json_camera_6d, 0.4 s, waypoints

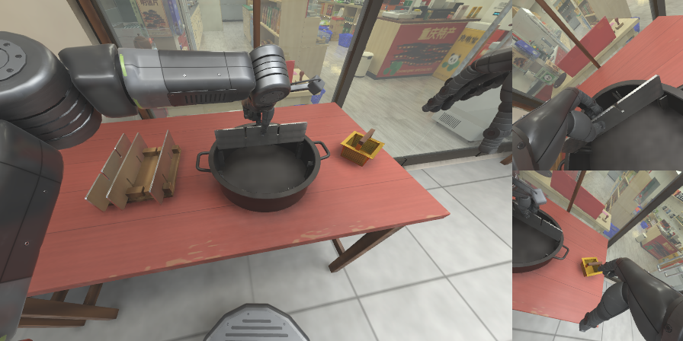R 330 -79 281, 0 68 74, 1 -74 68, 96, tips 15 -12 123, 21 106 124, 4 106 125, -13 107 122, -28 104 102. L 18 -122 511, -2 62 78, 12 78 -61, 0, tips 15 -38 124, 24 -53 125, 6 -52 125, -10 -43 56, -22 -42 51. Base. Camera 436, 0 -67 -74
{"right": {"position": [0.330, -0.079, 0.281], "rotation": [-1.000, -0.005, 0.009, 0.009, -0.736, 0.676], "gripper": 0.096, "thumb": [0.015, -0.012, 0.123], "index": [0.021, 0.106, 0.124], "middle": [0.004, 0.106, 0.125], "ring": [-0.013, 0.107, 0.122], "little": [-0.028, 0.104, 0.102]}, "left": {"position": [0.018, -0.122, 0.511], "rotation": [0.992, -0.084, 0.090, 0.122, 0.780, -0.614], "gripper": 0.000, "thumb": [0.015, -0.038, 0.124], "index": [0.024, -0.053, 0.125], "middle": [0.006, -0.052, 0.125], "ring": [-0.010, -0.043, 0.056], "little": [-0.022, -0.042, 0.051]}, "base": [0.000, 0.000, 0.000]}

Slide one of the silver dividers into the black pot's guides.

{"right": {"position": [0.330, -0.079, 0.281], "rotation": [-1.000, -0.004, 0.009, 0.009, -0.737, 0.676], "gripper": 0.096, "thumb": [0.015, -0.012, 0.123], "index": [0.021, 0.106, 0.124], "middle": [0.004, 0.106, 0.125], "ring": [-0.013, 0.107, 0.122], "little": [-0.028, 0.104, 0.102]}, "left": {"position": [0.017, -0.117, 0.525], "rotation": [0.992, -0.084, 0.089, 0.122, 0.780, -0.614], "gripper": 0.000, "thumb": [0.016, -0.049, 0.119], "index": [0.023, -0.047, 0.123], "middle": [0.006, -0.047, 0.122], "ring": [-0.010, -0.043, 0.055], "little": [-0.021, -0.041, 0.052]}, "base": [0.000, 0.000, 0.000]}
